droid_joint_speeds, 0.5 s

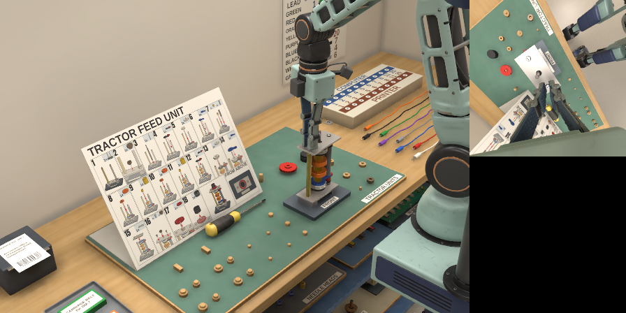R joints -13 11 -22 118 7 53 94, 419 -43 1009, 0 2 -100, -95 30 1, 9. Torso joints 354. Base. Camera -379 981 1748, 62 -60 -52, -71 -70 -4

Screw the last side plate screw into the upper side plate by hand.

[-0.22, -0.01, -0.22, 0.03, 0.02, -0.04, 1.87, 1.00, 0.000, 0.000, 0.000, 0.000]
